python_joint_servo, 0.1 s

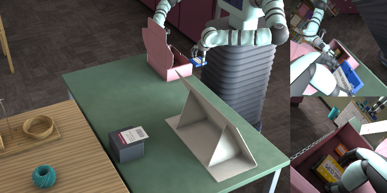R joints 52 33 -57 81 102 -67 -29, 466 -41 828, 0 0 -100, 0 100 0, 44, tips 13 11 104, 18 68 105, 3 68 105. L joints 55 72 -58 105 -87 68 105, 429 214 953, 0 0 -100, -1 100 0, 60, tips 12 1 105, 18 -72 106, 4 -72 105. Torso joints 288. Base. Camera 1384 1523 1901, -36 -72 -59, -89 45 0
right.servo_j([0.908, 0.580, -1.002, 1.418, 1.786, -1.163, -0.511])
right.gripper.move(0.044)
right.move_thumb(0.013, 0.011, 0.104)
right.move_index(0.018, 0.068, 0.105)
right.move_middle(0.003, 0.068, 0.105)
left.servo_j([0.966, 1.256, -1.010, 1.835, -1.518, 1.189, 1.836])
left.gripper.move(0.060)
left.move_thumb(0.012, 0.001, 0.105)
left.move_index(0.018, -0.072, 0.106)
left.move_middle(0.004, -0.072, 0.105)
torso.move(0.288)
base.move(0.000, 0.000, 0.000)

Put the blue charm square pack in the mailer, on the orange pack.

right.gripper.move(0.030)
right.move_thumb(0.013, 0.017, 0.104)
right.move_index(0.018, 0.065, 0.105)
right.move_middle(0.003, 0.066, 0.105)
left.gripper.move(0.045)
left.move_thumb(0.013, -0.023, 0.104)
left.move_index(0.017, -0.058, 0.104)
left.move_middle(0.003, -0.063, 0.104)
